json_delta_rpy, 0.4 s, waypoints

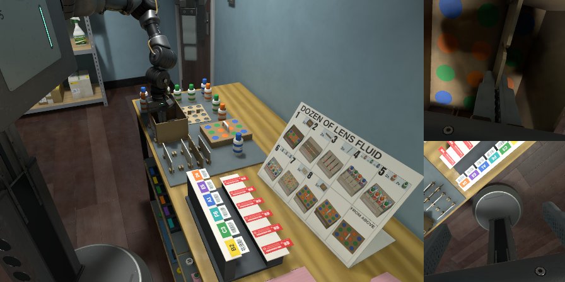R 520 -83 563, 0 0 -100, 0 -100 0, 110. L 294 436 55, 0 0 -100, -89 -45 0, 2. Base. Camera 599 -632 730, -7 81 -58, 100 9 1

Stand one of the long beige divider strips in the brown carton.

{"right": {"position": {"x": 0.3, "y": 0.6, "z": -0.1}, "rotation": {"roll": -0.1, "pitch": 0.0, "yaw": 0.0}}, "left": {"position": {"x": 0.1, "y": 0.2, "z": -1.2}, "rotation": {"roll": 0.0, "pitch": 0.0, "yaw": 0.1}, "grip": 0.16}}
